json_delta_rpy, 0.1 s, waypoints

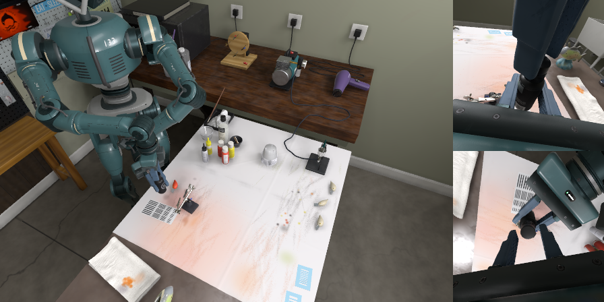R 503 107 985, 0 -1 -100, -97 23 0, 37. L 514 111 919, 89 31 -34, 33 -94 1, 30. Camera 1151 163 1723, -65 21 -73, 32 95 -2

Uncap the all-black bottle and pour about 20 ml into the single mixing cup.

{"right": {"position": {"x": 0.0, "y": 0.0, "z": -13.0}, "rotation": {"roll": 0.0, "pitch": 0.0, "yaw": -1.5}, "grip": 0.31}, "left": {"position": {"x": 0.1, "y": 0.4, "z": -0.5}, "grip": 0.19}}
